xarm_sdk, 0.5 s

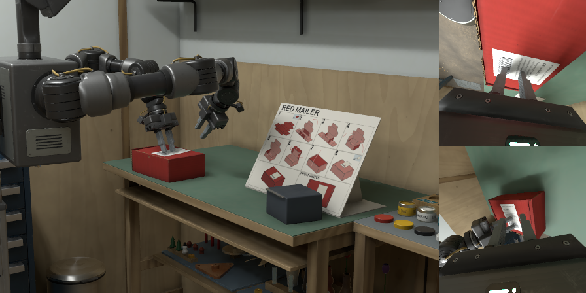R 629 69 163, -11 67 -73, 12 -72 -68, 30. L 543 154 95, 8 -40 -91, 98 20 0, 26. Base. Camera -406 -1869 530, 49 85 -19, 87 -50 0
right.set_servo_cartesian([628.6, 69.4, 163.1, -137.0, 0.1, 9.4])
right.set_gripper_position(232)
left.set_servo_cartesian([543.5, 154.3, 94.7, 179.8, 24.3, 101.3])
left.set_gripper_position(199)
base.move(0.0, 0.0, 0.0)

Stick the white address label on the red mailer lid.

right.set_servo_cartesian([629.2, 69.4, 162.3, -137.0, 0.2, 9.5])
left.set_servo_cartesian([564.5, 159.7, 108.9, 180.1, 24.1, 101.2])
left.set_gripper_position(201)
